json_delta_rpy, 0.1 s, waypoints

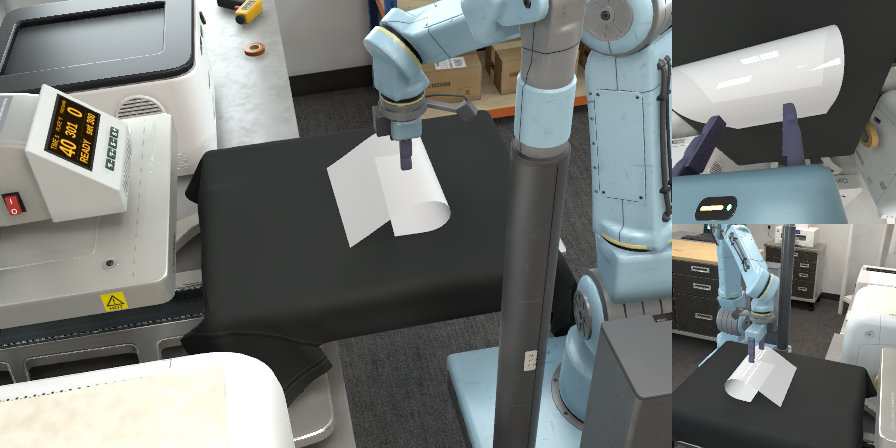R 358 235 100, 0 0 -100, -100 -1 0, 72. Camera -650 412 848, 76 -5 -65, -13 -99 -9

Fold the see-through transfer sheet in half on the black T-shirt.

{"arm": {"position": {"x": 9.2, "y": -23.5, "z": -19.7}, "rotation": {"roll": 0.2, "pitch": -0.1, "yaw": -0.6}, "grip": 1.00}}
